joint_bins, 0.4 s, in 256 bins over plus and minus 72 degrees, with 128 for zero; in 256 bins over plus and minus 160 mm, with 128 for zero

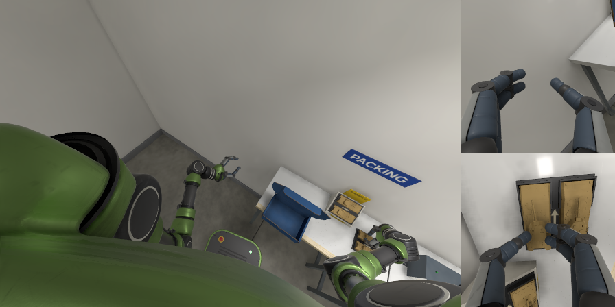R joints 55 16 64 29 -48 123, 412 -642 38, -3 -10 -99, -97 24 1, 21, tips 0 -19 145, 12 20 147, -12 18 146. L joints 17 -14 101 55 -84 -33, 500 139 200, 81 -57 -15, -49 -50 -71, 40, tips 0 29 146, 12 -28 146, -12 -28 146. Torso joints 812. Base. Camera 98 23 964, 50 19 -84, 35 -94 0

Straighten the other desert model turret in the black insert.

128 127 129 128 128 129 13 128 128 128 128 128 128 128 128 128 128 128 128 128 128 128 81 128 128 128 128 128 128 128 128 128 128 128 128 128
